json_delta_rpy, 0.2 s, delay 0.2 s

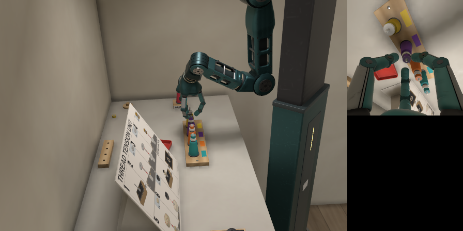R 269 139 121, 0 0 -100, -95 31 0, 30, tips 0 -23 153, 20 12 153, -20 12 152. Base. Camera -536 1158 822, 58 -66 -48, -77 -63 -6

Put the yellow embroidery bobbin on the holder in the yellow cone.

{"arm": {"position": {"x": 38.4, "y": 4.1, "z": 11.5}, "rotation": {"roll": 0.0, "pitch": 0.0, "yaw": -0.4}, "grip": 0.21}}
